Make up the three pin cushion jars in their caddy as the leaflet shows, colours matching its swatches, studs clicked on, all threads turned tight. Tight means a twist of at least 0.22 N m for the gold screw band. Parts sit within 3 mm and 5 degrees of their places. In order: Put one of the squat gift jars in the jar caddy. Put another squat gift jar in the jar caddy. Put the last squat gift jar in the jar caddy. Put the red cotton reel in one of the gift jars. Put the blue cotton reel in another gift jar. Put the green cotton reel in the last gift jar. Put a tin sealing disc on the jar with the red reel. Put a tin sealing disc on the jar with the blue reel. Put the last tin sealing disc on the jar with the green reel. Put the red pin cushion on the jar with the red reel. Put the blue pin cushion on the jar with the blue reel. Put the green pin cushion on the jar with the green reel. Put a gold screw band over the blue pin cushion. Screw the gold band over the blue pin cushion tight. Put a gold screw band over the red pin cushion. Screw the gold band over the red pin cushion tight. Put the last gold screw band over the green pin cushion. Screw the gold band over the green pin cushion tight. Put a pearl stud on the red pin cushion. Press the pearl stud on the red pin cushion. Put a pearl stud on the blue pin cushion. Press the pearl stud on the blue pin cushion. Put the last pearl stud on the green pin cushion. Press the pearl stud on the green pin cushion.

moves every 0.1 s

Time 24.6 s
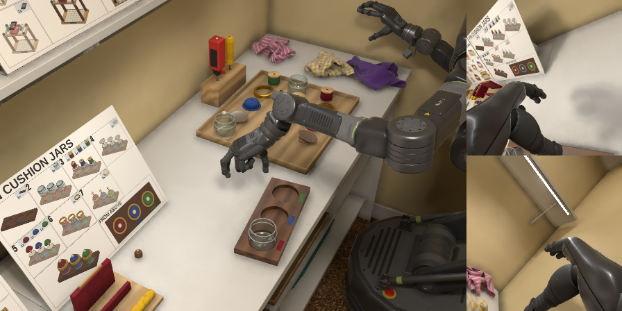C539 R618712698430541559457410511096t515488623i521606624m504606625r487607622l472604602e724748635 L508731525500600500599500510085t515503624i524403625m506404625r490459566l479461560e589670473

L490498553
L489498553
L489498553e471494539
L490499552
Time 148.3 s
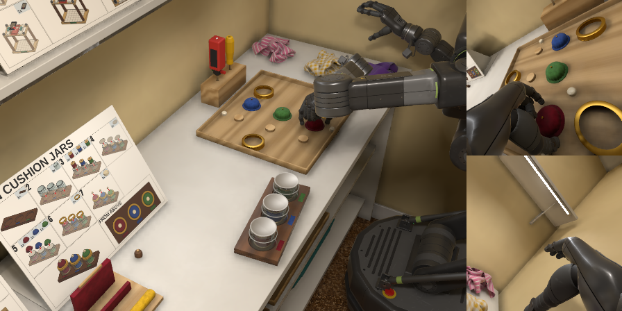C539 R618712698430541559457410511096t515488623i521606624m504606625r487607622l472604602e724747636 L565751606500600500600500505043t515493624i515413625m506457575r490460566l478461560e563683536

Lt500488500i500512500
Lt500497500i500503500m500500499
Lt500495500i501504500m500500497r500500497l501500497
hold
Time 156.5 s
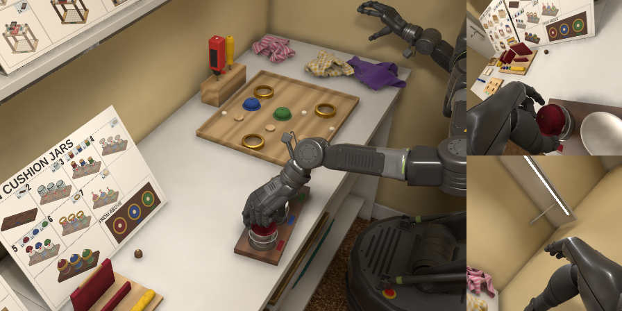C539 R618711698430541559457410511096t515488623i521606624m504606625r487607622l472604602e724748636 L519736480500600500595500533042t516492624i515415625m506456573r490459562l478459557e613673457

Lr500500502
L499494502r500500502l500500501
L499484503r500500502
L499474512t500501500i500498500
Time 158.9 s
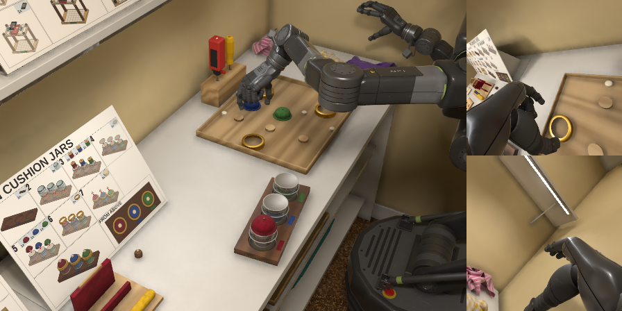C539 R618712698430541559457410511096t515488623i521606624m504606625r487607622l472604602e724748636 L516723592501600500595499533044t515494624i515413625m506457574r490460566l478461560e563668522

L500499557
L500499556
L500499556
L499500555
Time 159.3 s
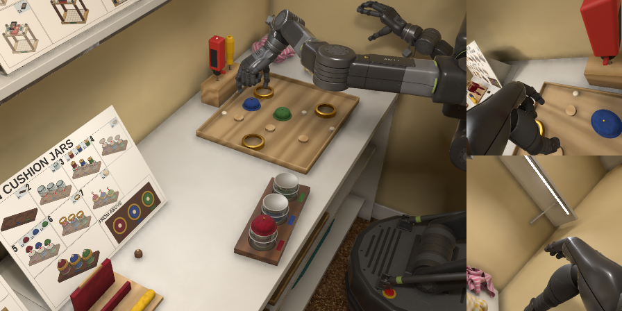C539 R618712698430541559457411511096t515488623i521606624m504606625r487607622l472604602e724748636 L515723616501600500594499533044t515494624i515413625m506457574r490460566l478461560e563668545

L499503556
L500511548
L500524536
L499529519
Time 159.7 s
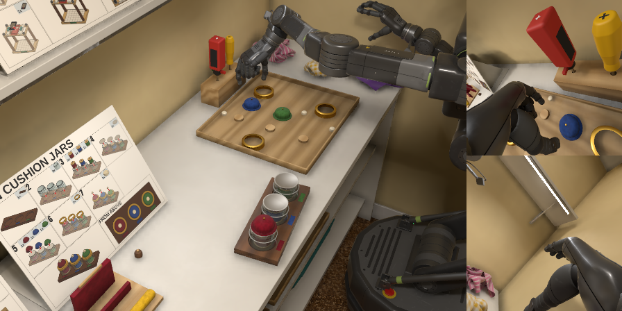C539 R618712699430541559457411511096t515488623i521606624m504606625r487607622l472604602e724748636 L515728633501600500594499533044t515494624i515413625m506457574r490460566l478461560e569672568

L499524507
L499514500
L500506498
hold
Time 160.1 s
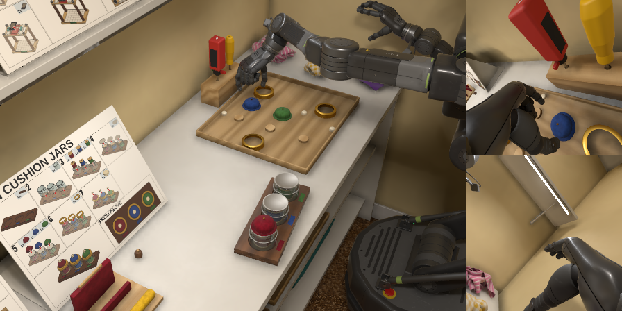C539 R618712698430541559457410511096t515488623i521606624m504606625r487607622l472604602e724748636 L515736635500600500595500533044t515494624i515413625m506457574r490460566l478461560e571676571

hold
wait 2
L500499498
L500499497
L500499497
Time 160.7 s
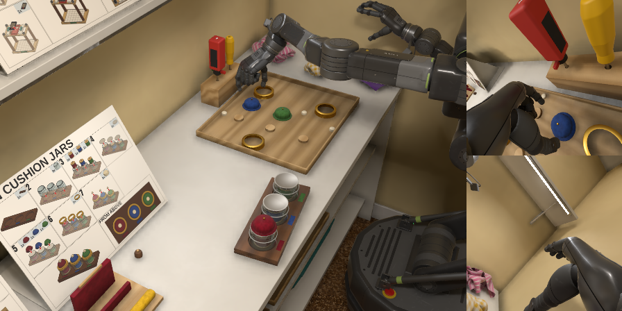C539 R618712698430541559457410511096t515488623i521606624m504606625r487607622l472604602e724748636 L515736635500600500595500533044t515494624i515413625m506457574r490460566l478461560e570676570

hold
hold
L501507499
L501516499
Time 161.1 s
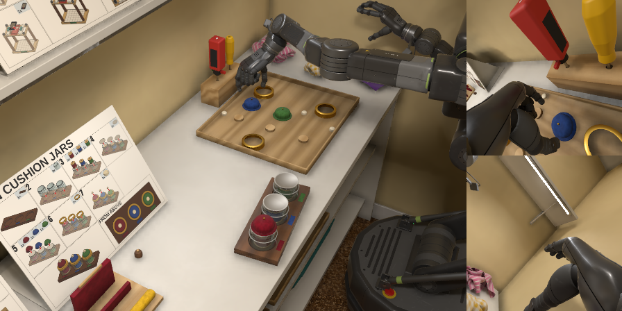C539 R618712698430541559457410511096t515488623i521606624m504606625r487607622l472604602e724748636 L515737634500600500595500533044t515494624i515413625m506457574r490460566l478461560e570677570

L501525499
L501527499
L501524499
L501517499
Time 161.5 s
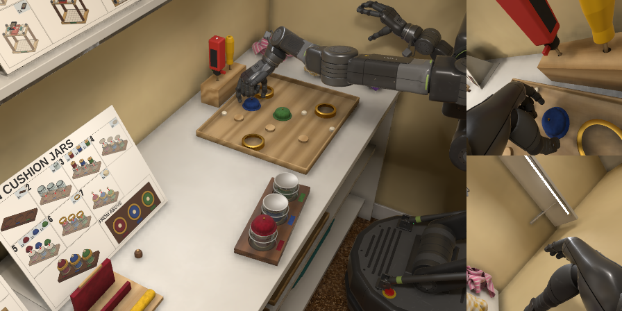C539 R618712698430541559457411511096t515488623i521606624m504606625r487607622l472604602e724748636 L515747634500600500594500533044t515494624i515413625m506457574r490460566l478461560e572682571

L500510500
L500506499
L500502499
hold
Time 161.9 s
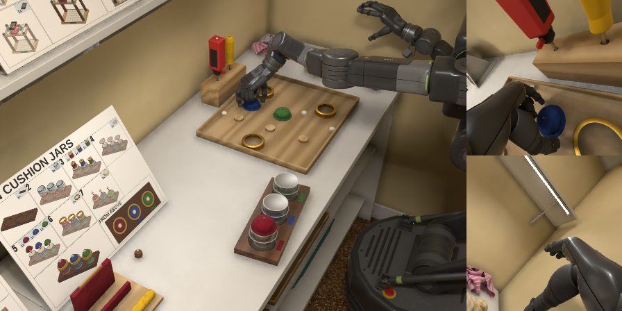C539 R618712698430541559457410511096t515488623i521606624m504606625r487607622l472604602e724748636 L515751634500600500595500533044t515494624i515413625m506457574r490460566l478461560e572684572

hold
Lt500494500i500506500
Lt500489500i500512500
Lt500488500i500512500
Lt500498500i500503500
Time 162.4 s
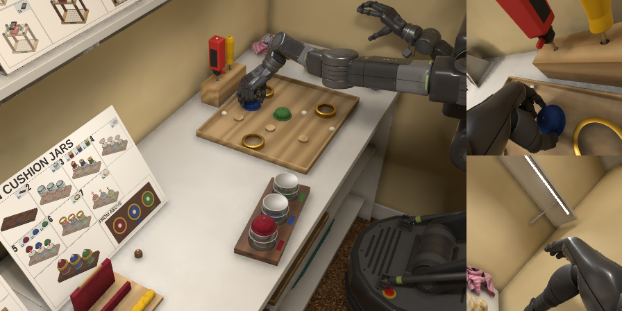C539 R618712698430541559457410511096t515488623i521606624m504606625r487607622l472604602e724748636 L515751634500600500595500533031t515485624i515422625m506457574r490460566l478461560e572684572

Lt500496500i500504500m500500497r500500497l501499498
hold
Lt500494499i500506499m500500497r500500497l501500497
Lt501493499i501506499m500500497r500500497l500500498
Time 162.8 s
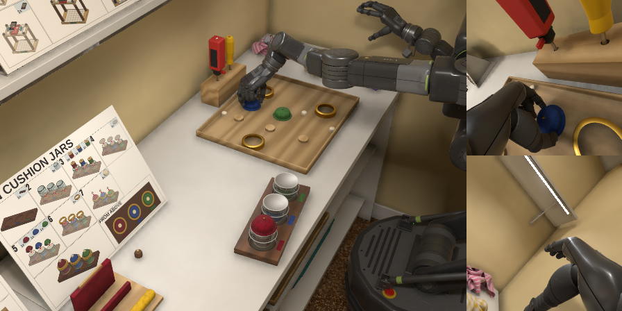C539 R618712698430541559457410511096t515488623i521606624m504606625r487607622l472604602e724748636 L515751634500600500595500533030t515485624i515423625m506456571r490460563l479460557e572684572

Li501506499m500500497l500500498
Lm500500497r500499498l500500498
Lm500500497r500499498l500499498
L500495499
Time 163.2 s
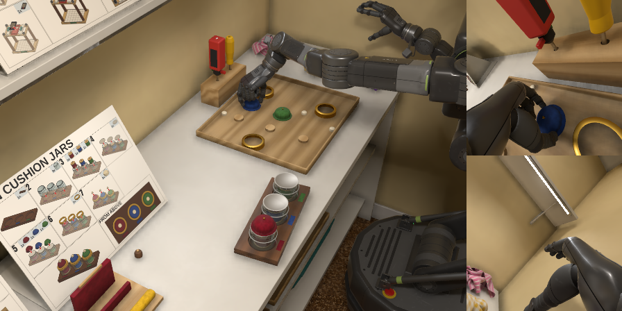C539 R618712698430541559457410511096t515488623i521606624m504606625r487607622l472604602e724748636 L515751634500600500595500533030t515484624i515423625m506456567r490459560l479460555e572684572

L500487499
L500473499
L500460499
L501452495
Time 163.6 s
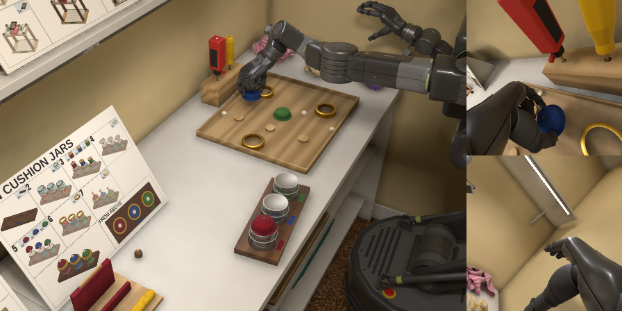C539 R618712698430541559457410511096t515488623i521606624m504606625r487607622l472604602e724748636 L515739634500600500595500533030t515484624i515423625m506456566r490459559l478459554e571679570

L501448487
L502456473
L504474458
L504489446
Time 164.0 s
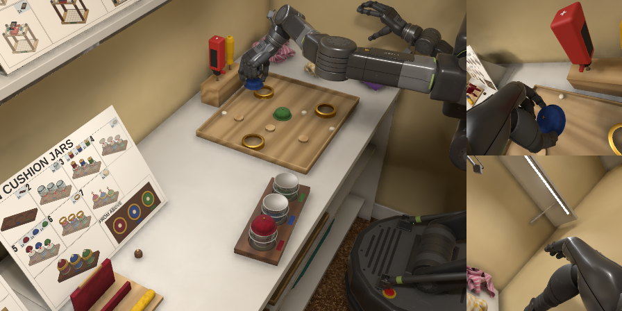C539 R618712698430541559457410511096t515488623i521606624m504606625r487607622l472604602e724747636 L517724622500600500595500533030t515484624i515423625m506456566r490459559l478459554e565669557

L504497441
L505499441
L505500442
L505500442
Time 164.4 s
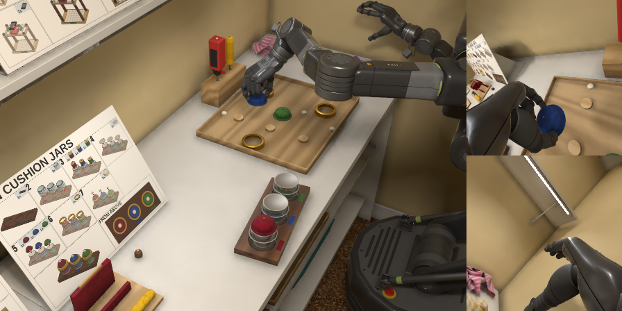C539 R618712698430541559457410511096t515488623i521606624m504606625r487607622l472604602e724748636 L518723600500600500595500533030t515484624i515423625m506456566r490459559l478459554e562667532

L505500442
L505500441
L505500442
L505500442
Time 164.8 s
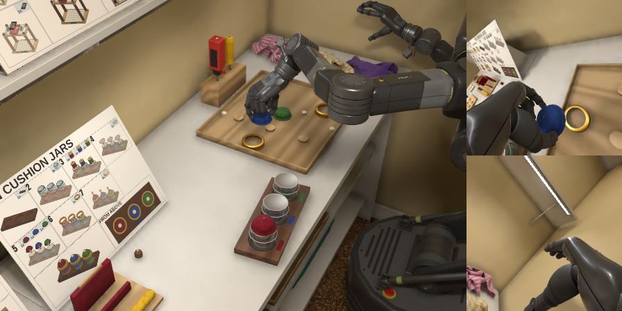C539 R618712698430541559457410511096t515488623i521606624m504606625r487607622l472604602e724747636 L521724573500600500595500533030t515484624i515423625m506456566r490459559l478459554e566667508

L505500443
L505500443
L504499444
L504499443
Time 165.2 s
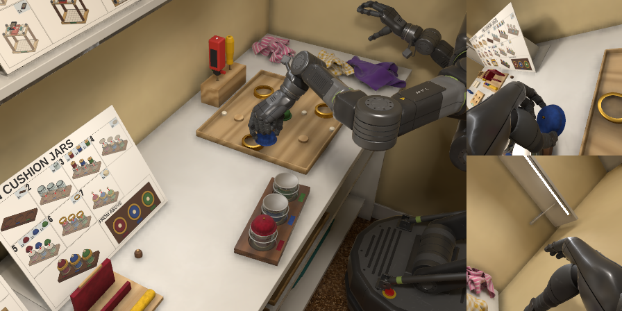C539 R618712698430541559457410511096t515488623i521606624m504606625r487607622l472604602e724748636 L523724549500600500595500533030t515484624i515423625m506456566r490459559l478459554e577668487

L505499444
L505500444
L505500444
L505500443
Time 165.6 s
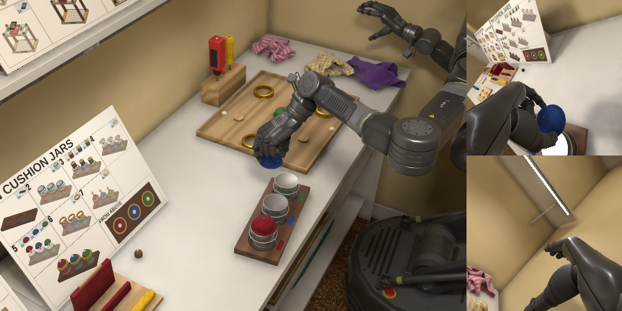C539 R618711698430541559457410511096t515488623i521606624m504606625r487607622l472604602e724748636 L525724528500600500595500533030t515484624i515423625m506456566r490459559l478459554e592671470

L504499444
L504499449
L503500458
L502501470
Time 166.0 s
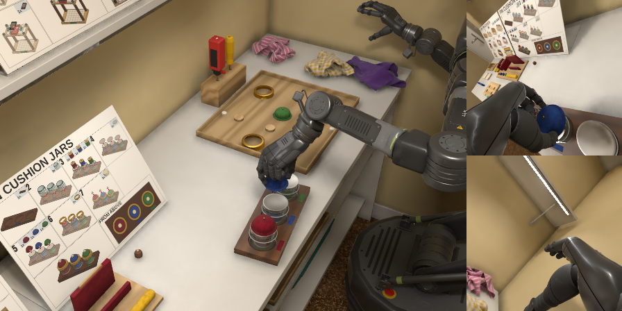C539 R618711698430541559457410511096t515488623i521606624m504606625r487607622l472604602e724748636 L527724505500600500595500533030t515484624i515423625m506456566r490459559l478459554e608673460

L501502481t499494500r500499499
L501501490
hold
hold
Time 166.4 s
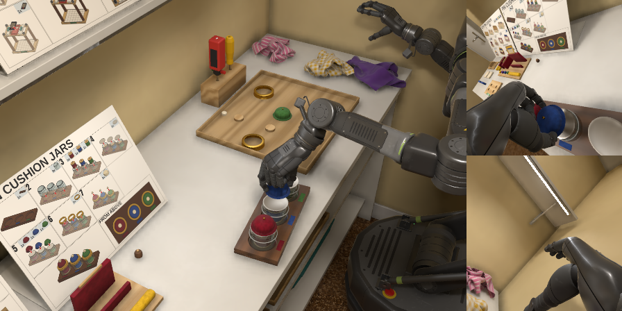C539 R618711698430541559457410511096t515488623i521606624m504606625r487607622l472604602e724748636 L528725500500600500595500533030t514484625i515423625m506456566r490458559l478459554e612673458

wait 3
L499500503
L499500504t501494499
hold
hold
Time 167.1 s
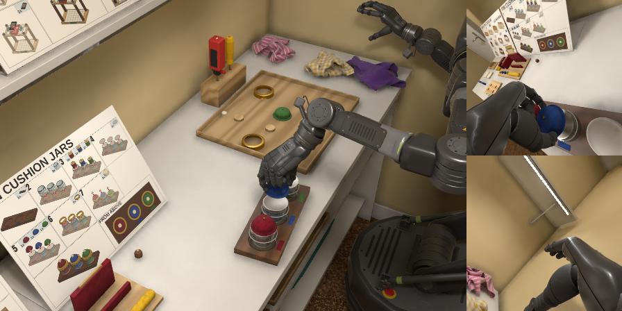C539 R618711698430541559457410511096t515488623i521606624m504606625r487607622l472604602e724748636 L527725501500600500595500533030t514484624i515423625m506456566r490458559l478459554e611673458

L499500501
L499506501
L499512501
L499517502
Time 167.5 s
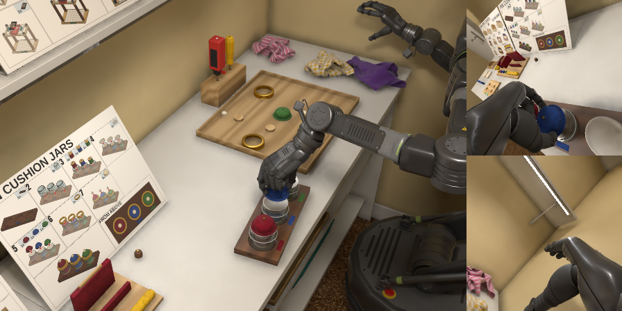C539 R618711698430541559457410511096t515488623i521606624m504606625r487607622l472604602e724748636 L527728501500600500595500533030t514484624i515423625m506456566r490458559l478459554e611673458

L499518502
L499515501
L499511501
L499507501
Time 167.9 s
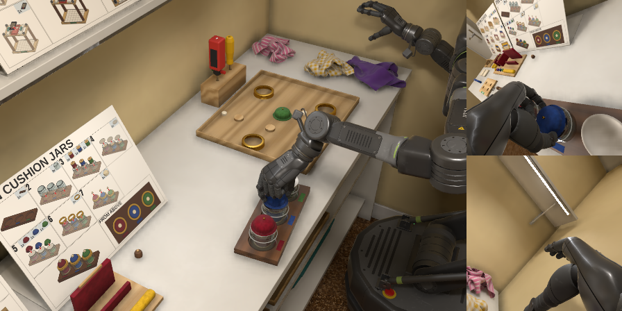C539 R618711698430541559457410511096t515488623i521606624m504606625r487607622l472604602e724748636 L527734501500600500595500533030t514484624i515423625m506456566r490458559l478459554e610673459

L500505502t502494500
hold
hold
hold
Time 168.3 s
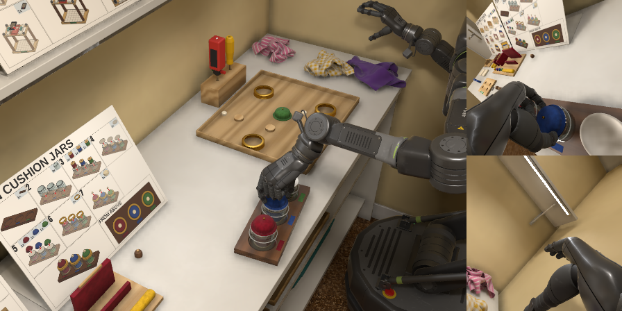C539 R618711698430541559457410511096t515488623i521606624m504606625r487607622l472604602e724748636 L527735501500600500595500533030t515484625i515423625m506456566r490458559l478459554e610673459

Lt500497500i500503500
Lt499500500i500501500
Lt500501500i500499500
Lt500502500i500498500
Lt500502500i500498500
Lt500503500i500497500
Lt500506500i500494500m500500503r500500502l500500502
Lm500500505r500502503l500501504
Lt501503500i500496500m500500506r500503504
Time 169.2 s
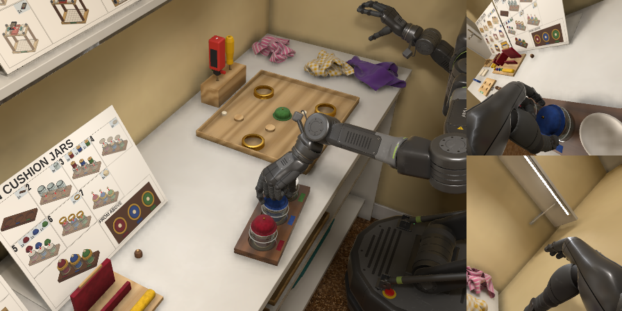C539 R618711698430541559457410511096t515488623i521606624m504606625r487607622l472604602e724748636 L527735501500600500595500533039t514490625i515417625m506457568r490459560l478459555e610673459

Lm500500505r500502503l501501503
L499494501r500500502
L500484502r500500502
L501475512500501500500t500502500i500498500r500500502l500500501
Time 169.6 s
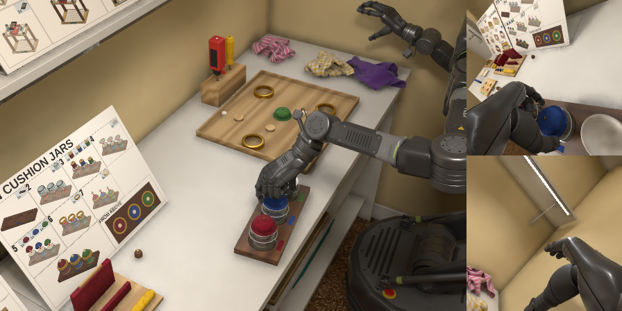C539 R618711698430541559457410511096t515488623i521606624m504606625r487607622l472604602e724748636 L527734501500600500595500533042t515492625i515414625m506457574r490461564l479461559e610673459

L503470528500502500500r500499501
L504475543500504500500i500499500r500499501
L505486552500505500500
L506496556500506500500
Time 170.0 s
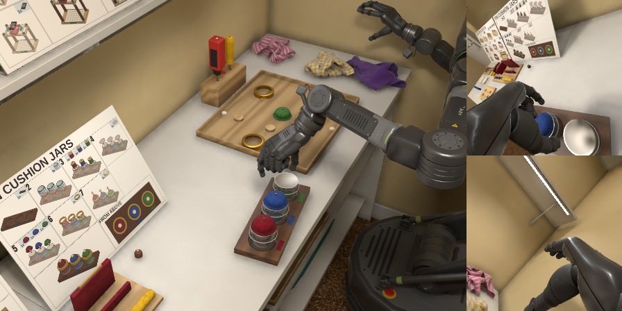C539 R618711698430541559457410511096t515488623i521606624m504606625r487607622l472604602e724748636 L528724514500600501596500529044t515494625i515413625m506457574r491460565l479461559e603672462

L506499557500506500500e466495521
L506500557500506500500e465493526
L506499556500506500500
L507500557500506499500
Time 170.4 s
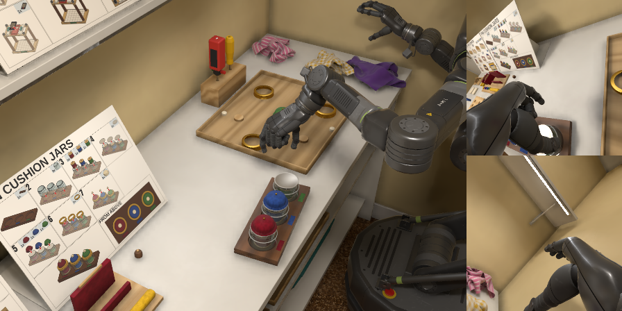C539 R618711698430541559457410511096t515488623i521606624m504606625r487607622l472604602e724747636 L531723540500600500598500519044t515494625i515413625m506457574r491460566l479461560e589670473

L506499557500506500500
L506499557500506500500
L507499557500506500500e470493541
L507499557500506500500
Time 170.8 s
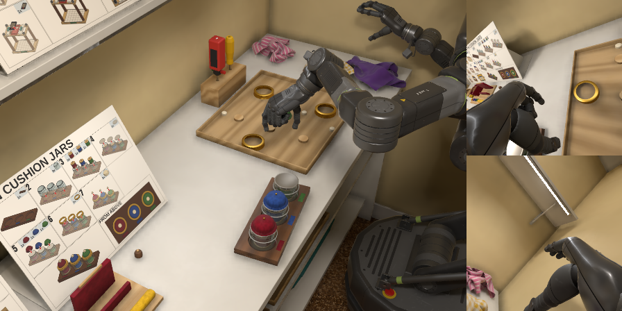C539 R618712698430541559457410511096t515488623i521606624m504606625r487607622l472604602e724747636 L534723563500600500599500511044t515494625i515413625m506457574r491460566l479461560e575668489

L506499556500505500500
L506499557500504500500
L507499556
L507499556
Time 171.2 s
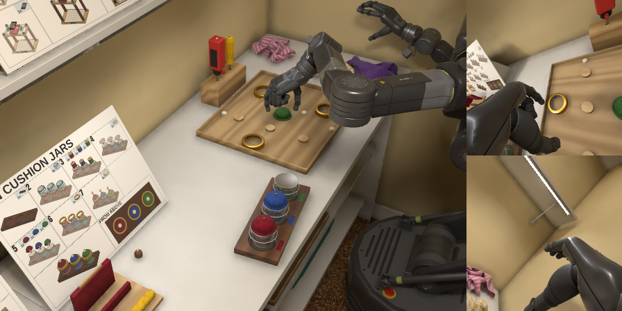C539 R618712698430541559457410511096t515488623i521606624m504606625r487607622l472604602e724747636 L536723587500600500600500505044t515494625i515413625m506457574r491460566l479461560e566667509

L507499556
L506501555
L507503554
L506512547
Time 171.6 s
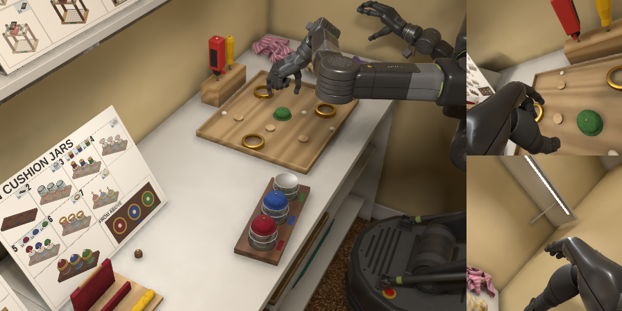C539 R618712698430541559457410511096t515488623i521606624m504606625r487607622l472604602e724747636 L539724607500600500600500505044t515494625i515413625m506457574r491460566l479461560e562668532

L505524535
L502529520
L501524508
L500514501
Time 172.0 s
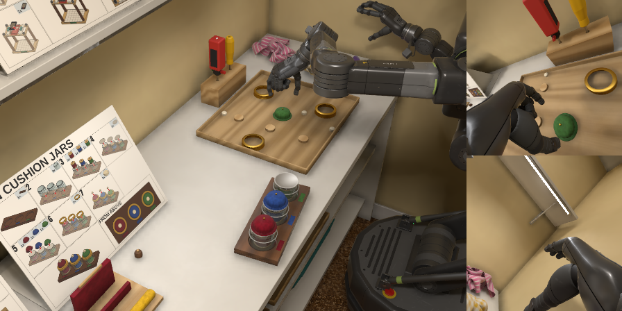C539 R618712698430541559457410511096t515488623i521606624m504606625r487607622l472604602e724747636 L540733620500600500600500506044t515494625i515413625m506457574r491460566l479461560e562673543

L500506499
hold
hold
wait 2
L500499498
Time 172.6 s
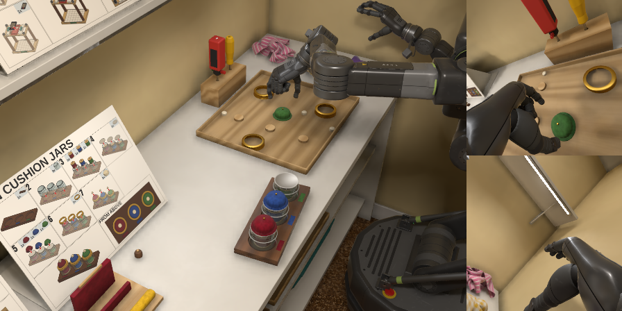C539 R618712698430541559457410511096t515488623i521606624m504606625r487607622l472604602e724747636 L540736620500600500600500505044t515494625i515413625m506457574r491460566l479461560e562674543

L500499497
hold
hold
hold
L501508500
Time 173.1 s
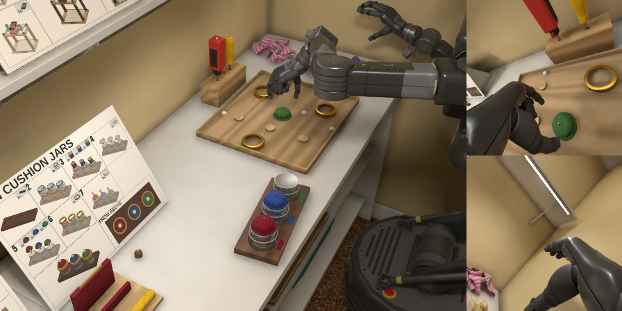C539 R618712698430541559457410511096t515488623i521606624m504606625r487607622l472604602e724747636 L540736620500600500600500505044t515494625i515413625m506457574r491460566l479461560e562674543

L501518500
L501526500
L500526500
L500523500
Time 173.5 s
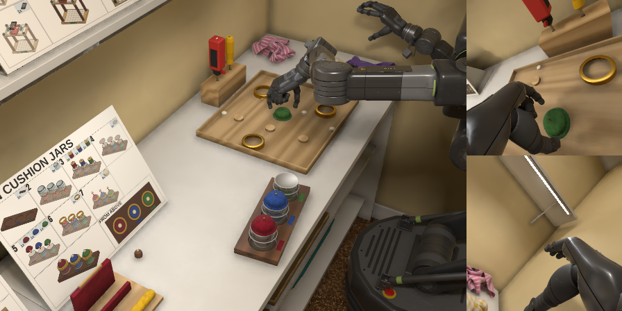C539 R618712698430541559457410511096t515488623i521606624m504606625r487607622l472604602e724747636 L540746620500600500600500505044t515494625i515413625m506457574r491460566l479461560e563679544

L501517500
L501511500
L500507500
L500503500
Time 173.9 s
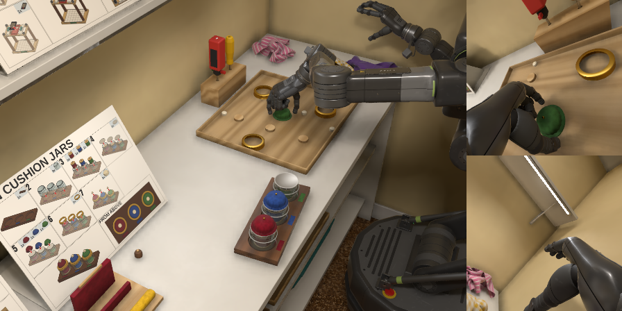C539 R618712698430541559457410511096t515488623i521606624m504606625r487607622l472604602e724747636 L540751620500600500600500505044t515494625i515413625m506457574r491460566l479461560e563682545

L500501499
hold
Lt500496500i500506500
Lt500490500i500511500
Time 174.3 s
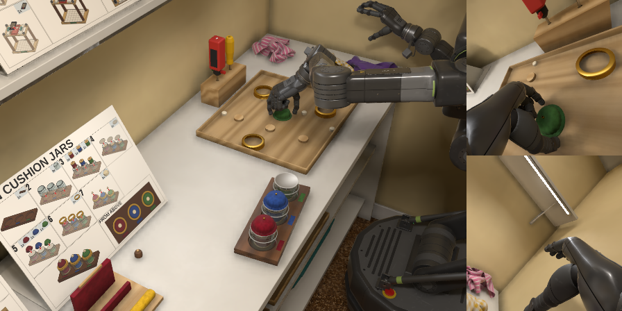C539 R618712698430541559457410511096t515488623i521606624m504606625r487607622l472604602e724747636 L540751620500600500600500505041t515492625i515416625m506457574r491460566l479461560e563682545

Lt500490500i500511500
Lt500491500i500505500
Lt499501500
Lt500498499i501506499m500500498r499499498l500500498
